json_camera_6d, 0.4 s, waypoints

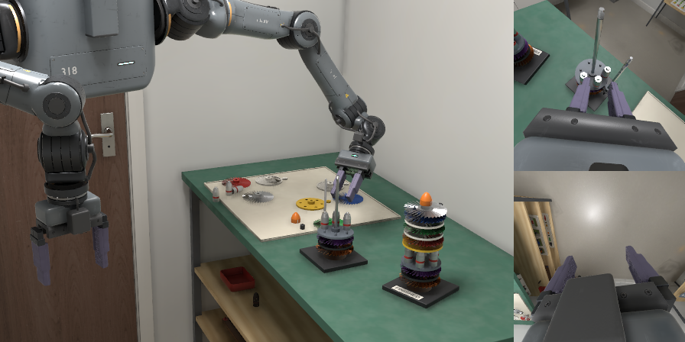R -308 162 1298, 0 94 33, -78 20 -59, 94. L 226 61 2042, -41 82 -41, -85 -18 49, 35. Base. Camera 893, 0 -94 -33
{"right": {"position": [-0.308, 0.162, 1.298], "rotation": [0.625, 0.261, -0.736, -0.781, 0.204, -0.591], "gripper": 0.094}, "left": {"position": [0.226, 0.061, 2.042], "rotation": [-0.330, -0.547, -0.769, -0.852, -0.178, 0.492], "gripper": 0.035}, "base": [0.000, 0.000, 0.000]}

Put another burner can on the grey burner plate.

{"right": {"position": [-0.308, 0.162, 1.298], "rotation": [0.625, 0.261, -0.736, -0.781, 0.203, -0.591], "gripper": 0.094}, "left": {"position": [0.194, 0.054, 2.070], "rotation": [-0.072, -0.512, -0.856, -0.993, -0.045, 0.110], "gripper": 0.035}, "base": [0.000, 0.000, 0.000]}
